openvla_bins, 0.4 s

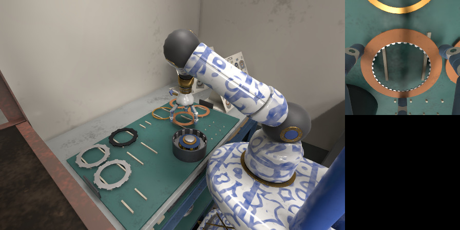R 63 12 915, 0 83 55, 94 -19 28, 126, tips 0 -73 147, 61 35 147, -61 35 147. Base. Camera 562, -1 -84 -54

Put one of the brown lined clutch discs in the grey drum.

130 129 68 128 128 128 199 128 128 128 128 128 128 127 127 128 128 128 128
